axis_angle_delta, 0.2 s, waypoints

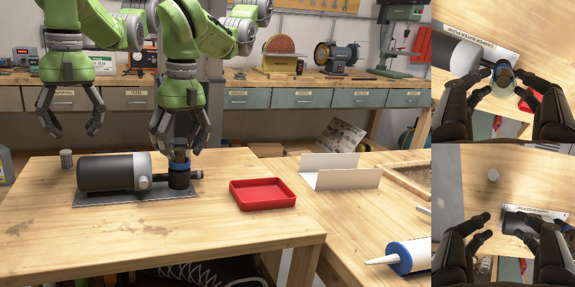R 502 -350 130, 0 0 -100, -18 98 0, 41, tips 18 -29 146, 18 28 147, -18 28 147, -18 -28 147. L 539 -145 92, 0 0 -100, -34 94 0, 41, tips 18 29 146, 18 -28 146, -18 -29 146, -18 29 146. Base. Camera 1134 -247 348, -89 27 -37, 26 96 6

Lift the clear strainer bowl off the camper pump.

right position: 0.0 0.0 0.0; gripper: 4.2; thumb: 0.0 0.0 0.0; index: 0.0 0.0 0.0; middle: 0.0 0.0 0.0; ring: 0.0 0.0 0.0
left position: 0.1 0.0 0.0; rotation: 0.00 0.00 -1.00 28.0; gripper: 4.1; thumb: 0.1 0.0 0.0; index: 0.0 0.0 0.0; middle: 0.0 0.0 0.0; ring: 0.0 0.0 0.0
base: 0.0 0.0 0.0
